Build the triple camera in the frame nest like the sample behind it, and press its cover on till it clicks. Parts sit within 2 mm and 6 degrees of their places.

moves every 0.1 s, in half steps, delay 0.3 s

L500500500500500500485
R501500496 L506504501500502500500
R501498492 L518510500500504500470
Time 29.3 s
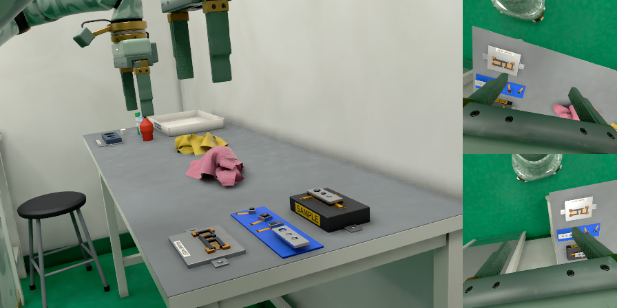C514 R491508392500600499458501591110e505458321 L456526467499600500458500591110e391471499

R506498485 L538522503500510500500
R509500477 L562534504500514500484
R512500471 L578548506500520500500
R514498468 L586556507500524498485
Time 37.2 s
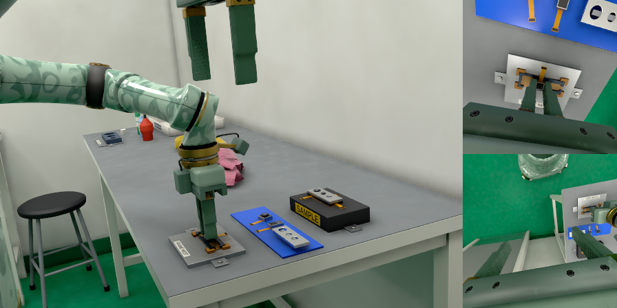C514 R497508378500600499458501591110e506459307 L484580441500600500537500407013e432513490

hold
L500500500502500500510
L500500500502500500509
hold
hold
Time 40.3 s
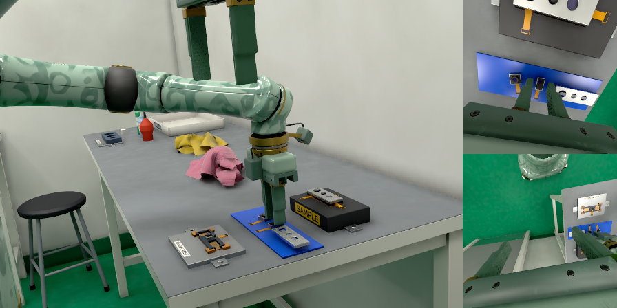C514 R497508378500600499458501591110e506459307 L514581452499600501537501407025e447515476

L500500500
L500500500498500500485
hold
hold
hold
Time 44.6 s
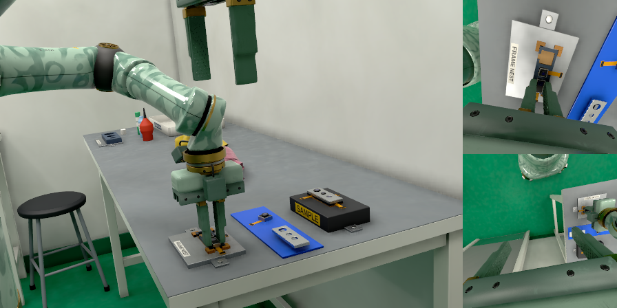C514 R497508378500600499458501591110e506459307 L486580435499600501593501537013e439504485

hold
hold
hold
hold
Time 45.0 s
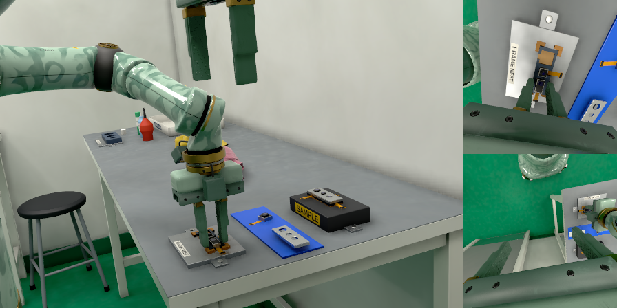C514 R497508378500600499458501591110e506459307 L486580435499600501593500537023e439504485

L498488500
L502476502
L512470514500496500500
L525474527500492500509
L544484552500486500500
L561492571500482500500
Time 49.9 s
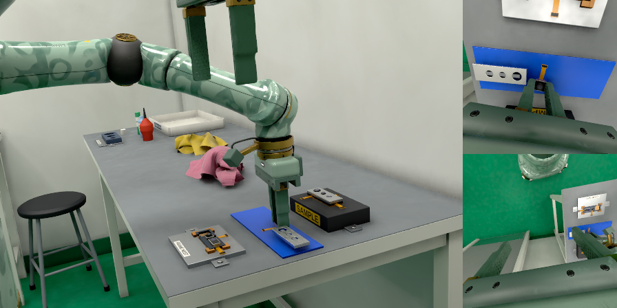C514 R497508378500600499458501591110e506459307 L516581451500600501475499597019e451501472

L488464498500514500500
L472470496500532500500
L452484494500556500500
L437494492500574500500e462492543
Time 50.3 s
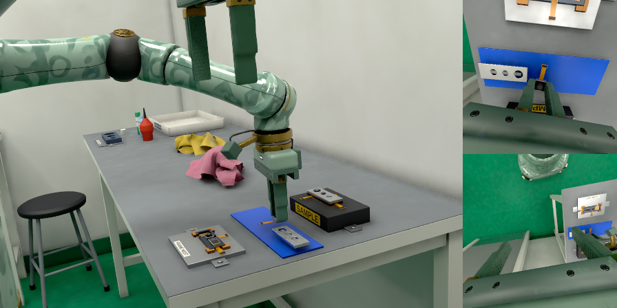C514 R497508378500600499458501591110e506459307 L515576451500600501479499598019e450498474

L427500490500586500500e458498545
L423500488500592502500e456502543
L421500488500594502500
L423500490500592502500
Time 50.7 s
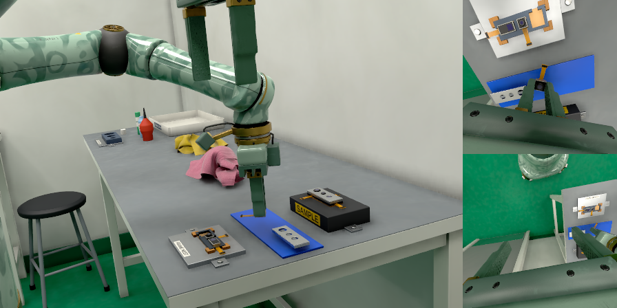C514 R497508378500600499458501591110e506460307 L503574450501600501528499596019e443496482

L427500490502588502500
L439502490502574502500
L457508492500552502500
L474514497500528502500
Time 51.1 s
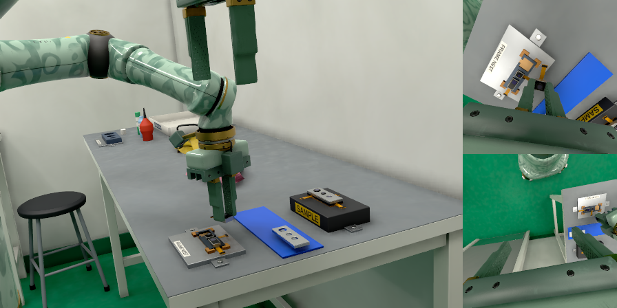C514 R497508378500600499458501591110e506459307 L488574447500600500581500559019e433498490

L488518498500512500500
L498516500
hold
hold
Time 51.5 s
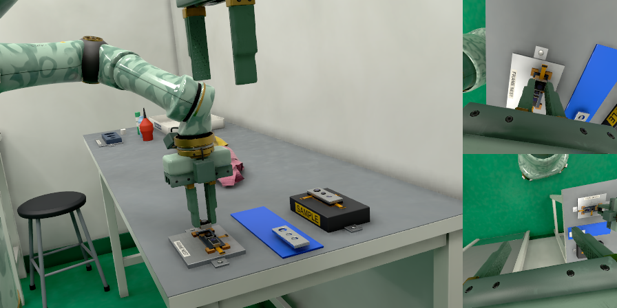C514 R497508378500600499458501591110e506459307 L482577446499600501593501536019e430500492

hold
L498488498
L502476500500496500500
L521474507500480500500
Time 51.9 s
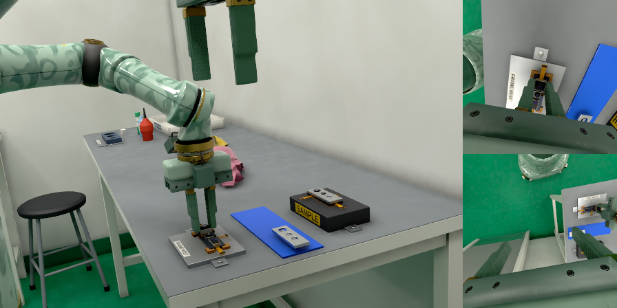C514 R497508378500600499458501591110e506459307 L482578446499600501593501536019e430501492

L546482516500462502500
L572492523500442502500
L587498530500430500500
L593500532502424498500
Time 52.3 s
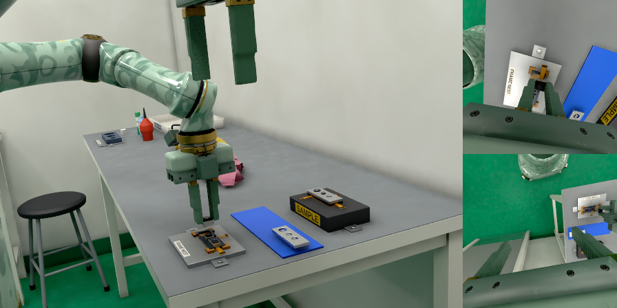C514 R497508378500600499458501591110e506459307 L486574448499600500587501549019e432498491

L589504530502428498500
L564516520502446498500
L537528513500468498500
L515532506
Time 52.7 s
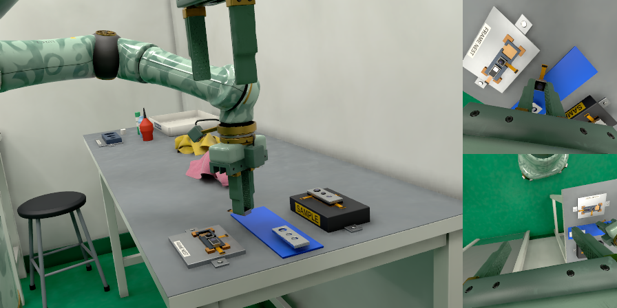C514 R497508378500600499458501591110e506459307 L504574454498600500552501585019e442498483

L504526503500496500500
L498516500
L498508500
L498504500
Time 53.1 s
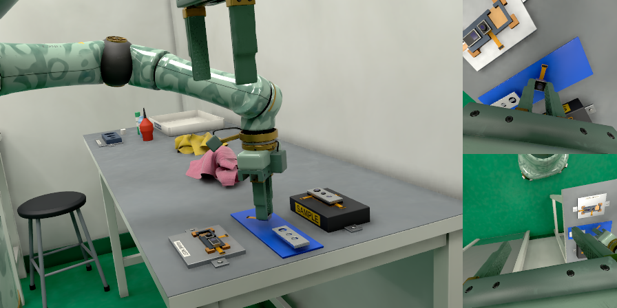C514 R497508378500600499458501591110e506459307 L509580456498600500540501592019e446502479

L498504500
hold
hold
L500500500500500500510
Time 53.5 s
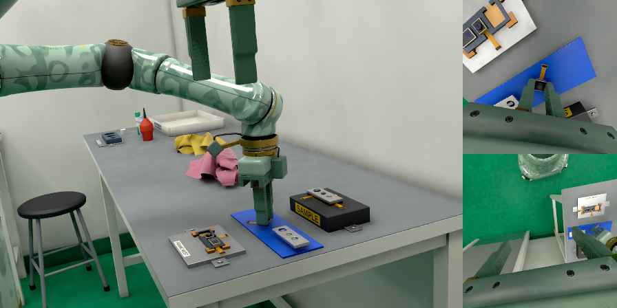C514 R497508378500600499458501591110e506459307 L509581456498600500539500592019e446503479

L500500500500500500509
hold
hold
hold
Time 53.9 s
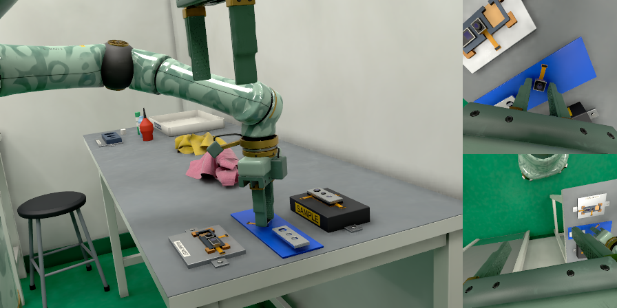C514 R497508378500600499458501591110e506459307 L509582456498600500539500592028e446503479

hold
L498484498
L498472498500502500500
L500466500500510500500e498476502
L500472500500522500503
L500482500500542500500
L498492500500564498500
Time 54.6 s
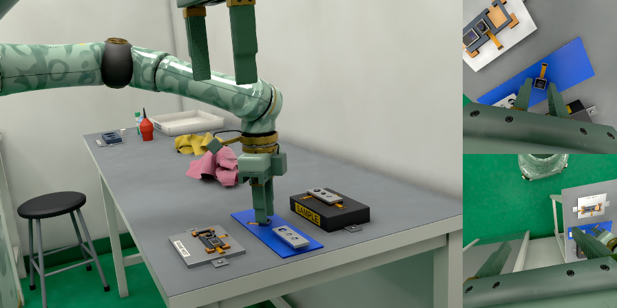C514 R497508378500600499458501591110e506459307 L509578456498600500541500591028e445500480

L498498500500580498500
L498500500500590500500
L500498500500592500500
L500500500500594500500
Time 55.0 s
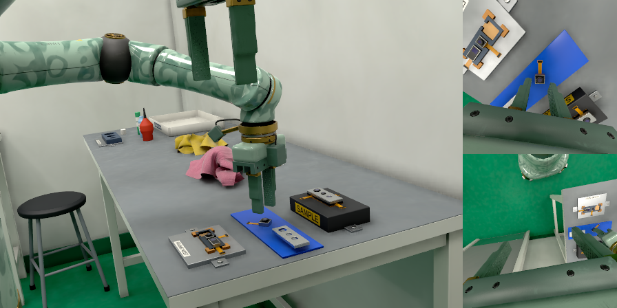C514 R497508378500600499458501591110e506459307 L509575456499600501570500572031e444501481

L500498500500592500500e494512503
L500500500498588500500
L500498500500576500500
L498500500500560500500
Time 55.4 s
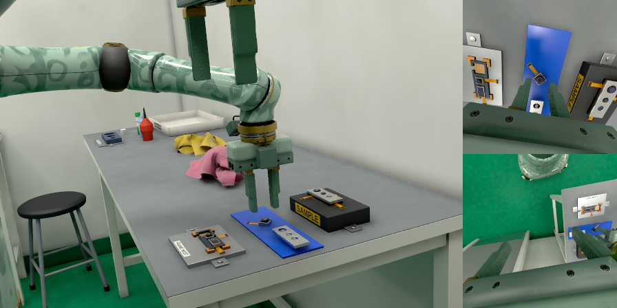C514 R497508378500600499458501591110e506459307 L509575456499600501599501513031e444505481

L498502500500536498500
L500506500500516498500
L500504498500504500500
hold
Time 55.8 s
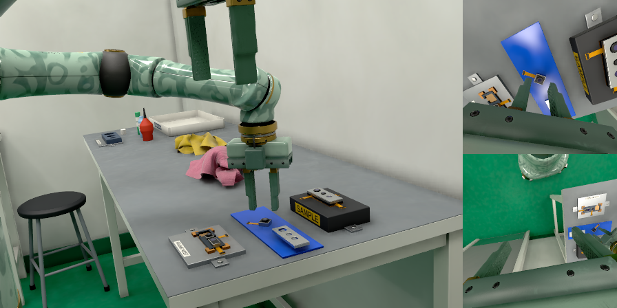C514 R497508378500600499458501591110e506459307 L509575456499600501593501464031e443508481

L498498500500500500500
hold
L498502500
L498512500
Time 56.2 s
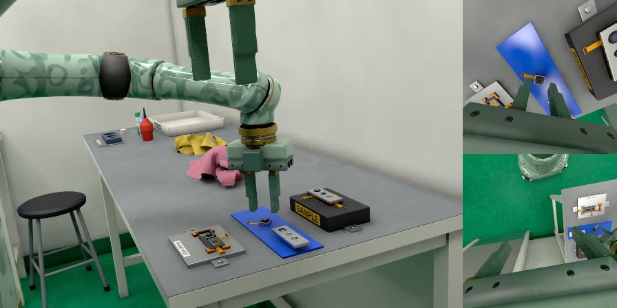C514 R497508378500600499458501591110e506459307 L509576456499600501592501461031e443508481

L498520500
L498524500
L500520500
L500514500
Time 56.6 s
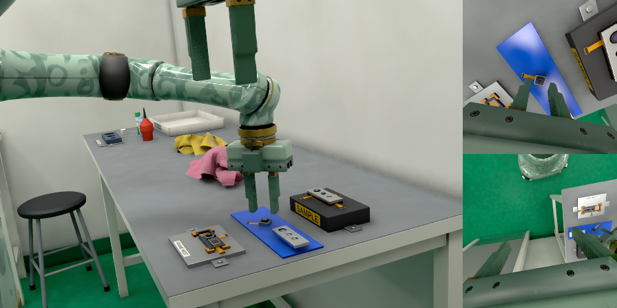C514 R497508378500600499458501591110e506459307 L509578456499600501592501460031e443510481

L500506500
hold
hold
L498498500500500500484
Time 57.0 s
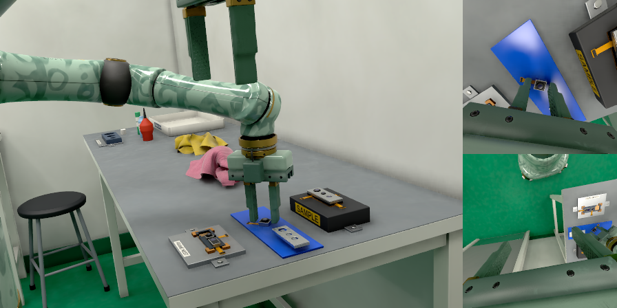C514 R497508378500600499458501591110e506459307 L509582456499600501592501460031e443512480

hold
hold
hold
hold
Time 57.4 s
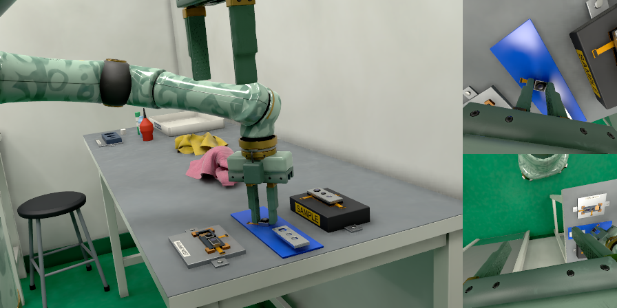C514 R497508378500600499458501591110e506459307 L509582456499600501592501460019e443512480

L500498500500500500495
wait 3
L498486498
L496472497
L485464494500490500500
L467468490498474500500
L442480482500454500500e470468532
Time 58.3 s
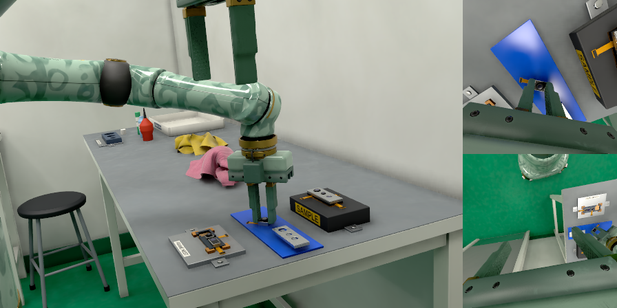C514 R497508378500600499458501591110e506459307 L509580456499600501592501460019e443510481

L419492473500436502500e463468536
L407498468500426502500e459470535
L407500468500426502500
L423506472500438502500
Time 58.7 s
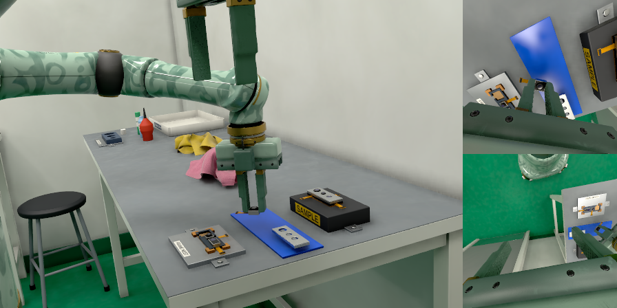C514 R497508378500600499458501591110e506459307 L501575453500600501599500483019e437504487

L444512481500454502500
L471518490498476502500
L488518496
L496512497500498500500
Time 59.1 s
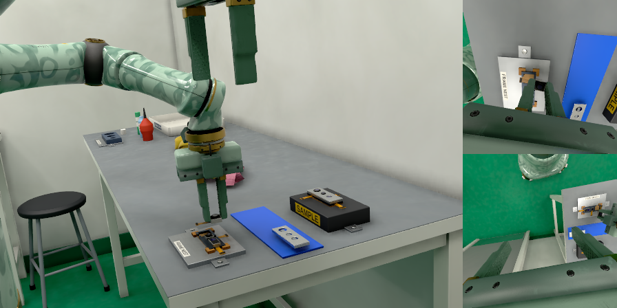C514 R497508378500600499458501591110e506459307 L484575447500600501595500530019e431501492

hold
L500500498
L500500500
hold
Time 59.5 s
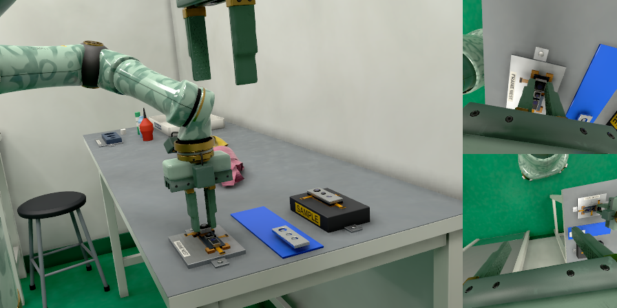C514 R497508378500600499458501591110e506459307 L482578446499600501593501537019e430502492

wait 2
L500502500
hold
L500504500
L498504500
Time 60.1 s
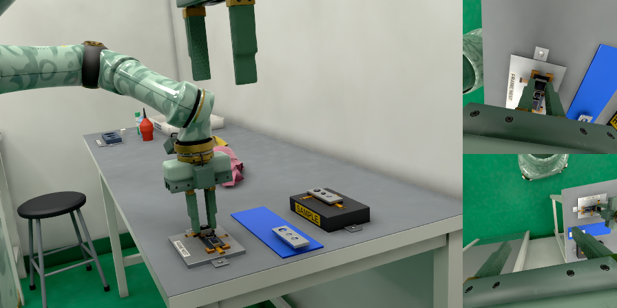C514 R497508378500600499458501591110e506459307 L482579446499600501593500537019e430502492

L498504500
L498504500
L500504500
L500504498
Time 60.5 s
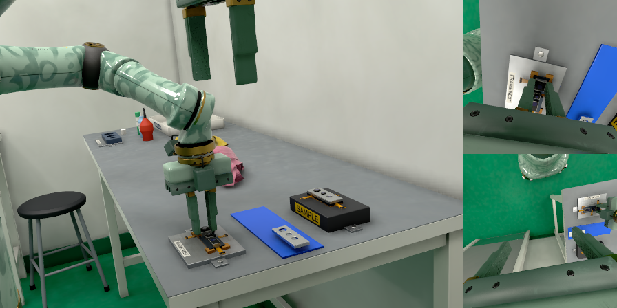C514 R497508378500600499458501591110e506459307 L482580446499600501593500537019e430503492

hold
hold
hold
L500502500500500500510
L500502500500500500509
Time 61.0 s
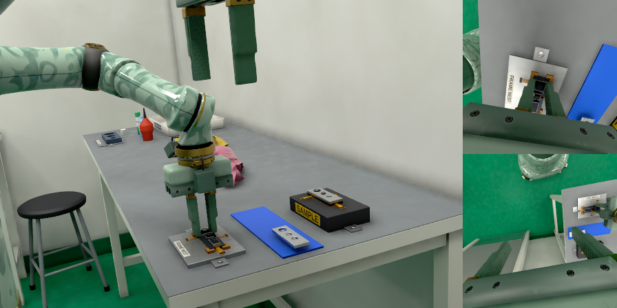C514 R497508378500600499458501591110e506459307 L482580446499600501593501537019e430503492

hold
L498498500
hold
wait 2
L500486500
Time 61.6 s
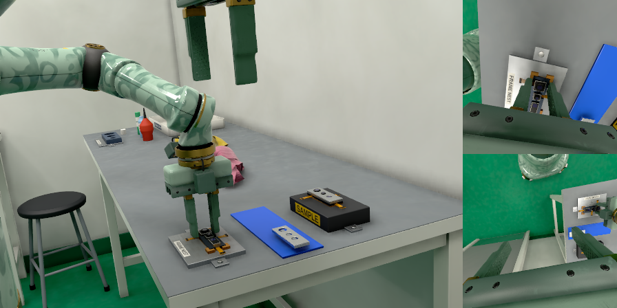C514 R497508378500600499458501591110e506459307 L482581446499600501593501537028e430503492

L502474498
L515468494
L534474488500500500511
L565484478
L591494470
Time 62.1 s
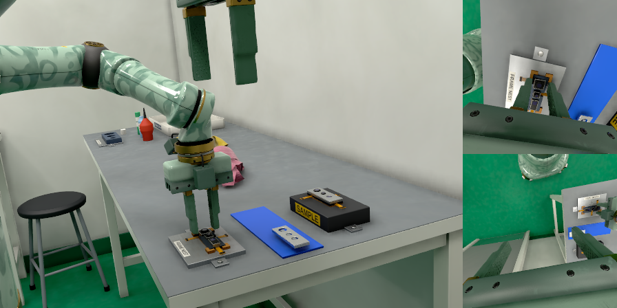C514 R497508378500600499458501591110e506459307 L482577446499600501593500537028e431501492

L605498465
L607500466
L599500467
L585500471
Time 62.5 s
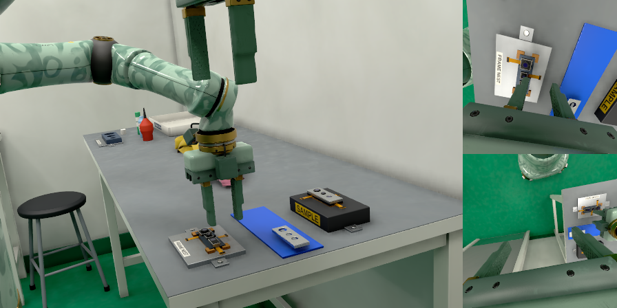C514 R497508378500600499458501591110e506459307 L497575442499600501593501537039e443501481

L557502481
L527506491
hold
L500502500500500500500
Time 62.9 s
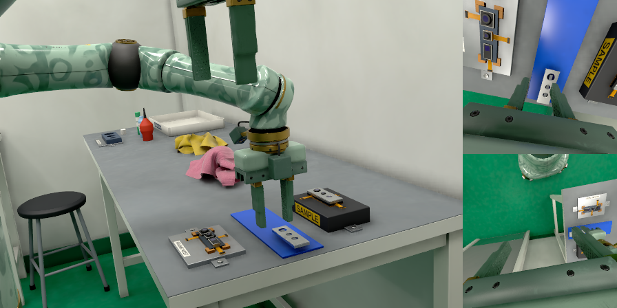C514 R497508378500600499458501591110e506459307 L516575435498600500593501537039e455504467

hold
hold
L500508500
L500518500498500498500
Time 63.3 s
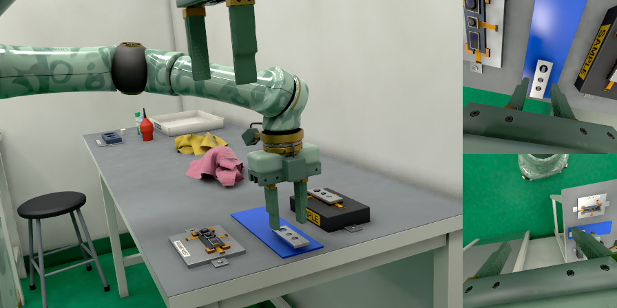C514 R497508378500600499458501591110e506459307 L518576435498600501593501537039e455505466

L500524500
L500520500
L500512500
L500504500
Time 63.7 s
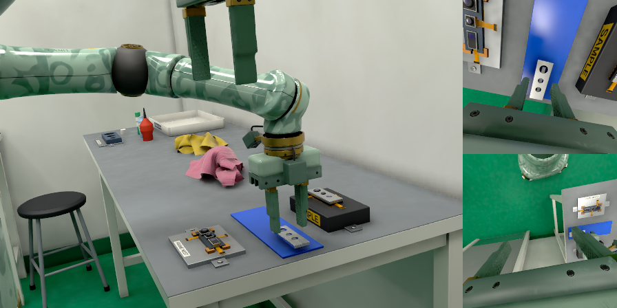C514 R497508378500600499458501591110e506459307 L518578435499600500593501537039e455507466

hold
hold
L498498500500500500480
hold
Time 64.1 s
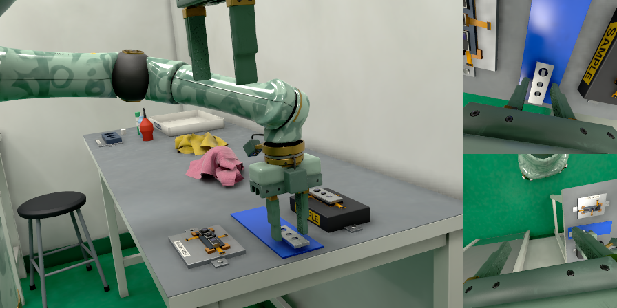C514 R497508378500600499458501591110e506459307 L518581435499600500593501537039e455508465

L500498500
hold
hold
hold
L498488500
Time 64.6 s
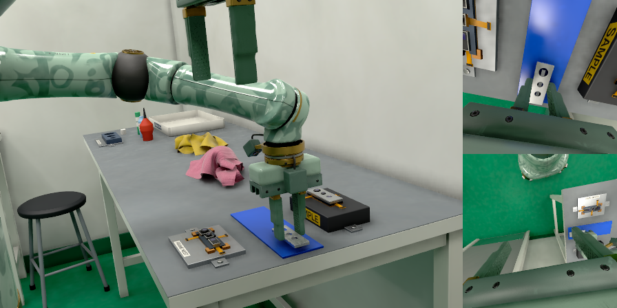C514 R497508378500600499458501591110e506459307 L519580435499600500593501537028e455508465

L496476499
L480472501
L457476506
L430486513
L407494516e449476568
